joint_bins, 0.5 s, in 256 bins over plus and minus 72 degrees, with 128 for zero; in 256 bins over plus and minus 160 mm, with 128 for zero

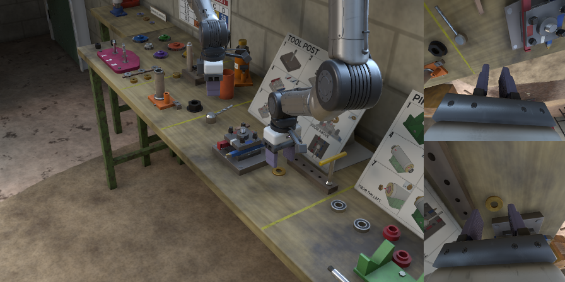R joints -15 26 -66 91 -4 -61 -16, 50 -121 51, 0 0 -100, -100 5 0, 50. L joints 17 34 -119 119 0 -81 -100, -4 132 179, -1 0 -100, -54 -84 1, 22. Torso joints 710. Base. Camera -717 -904 818, 47 69 -55, 82 -57 -1

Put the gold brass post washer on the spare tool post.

130 122 128 112 128 138 128 135 128 128 128 128 128 128 128 59 128 128 128 128
